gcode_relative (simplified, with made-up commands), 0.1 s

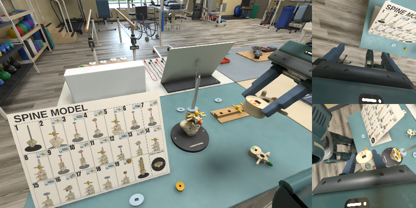R 275 -302 344, 9 67 -74, 99 -12 1, 47. L 361 298 380, 0 0 -100, 0 -100 0, 110. Base. Head -18 38. Camera 111 -27 525, 75 -24 -62, -31 -95 0

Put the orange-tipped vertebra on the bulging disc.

T1 G91 G1 X4.6 Y0.0 Z4.6 A0.2 B-0.1 C-4.2 S34.4
